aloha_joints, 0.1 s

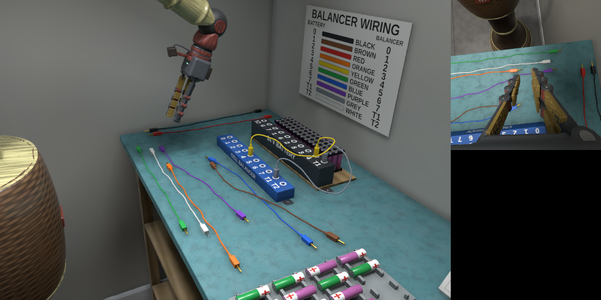R joints -12 17 56 50 7 80 13, 564 145 156, -42 3 -91, 8 100 0, 25. Torso joints 299. Base. Camera 239 -877 576, 38 80 -45, 90 -43 0
[-0.204, 0.299, 0.983, 0.880, 0.122, 1.398, 0.234, 0.19, 0.299, 0.000, 0.000, 0.000]

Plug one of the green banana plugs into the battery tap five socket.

[-0.279, 0.189, 1.040, 0.953, 0.030, 1.289, 0.073, 0.19, 0.299, 0.000, 0.000, 0.000]
